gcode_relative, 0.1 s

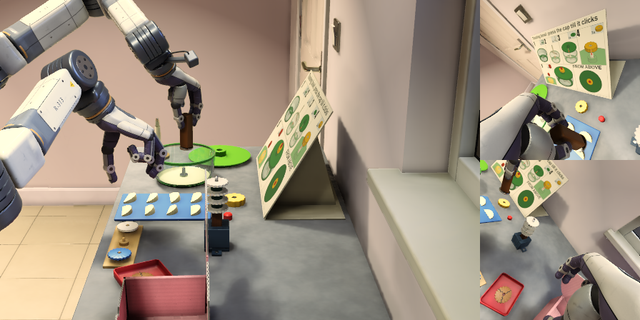R 449 -126 267, 0 0 -100, 90 43 0, 58, tips 15 10 124, 24 83 126, 7 83 125, -10 40 66, -21 39 59. L 531 201 266, 0 0 -100, -57 -82 0, 18, tips 15 -30 124, 24 -63 125, 6 -63 125, -10 -43 56, -22 -42 51. Base. Camera 622 -1368 736, 2 94 -34, 100 -2 0

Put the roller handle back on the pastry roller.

T2 G91 G1 X5.6 Y-7.9 Z-0.1 A0.0 B0.1 C3.9 S3.1
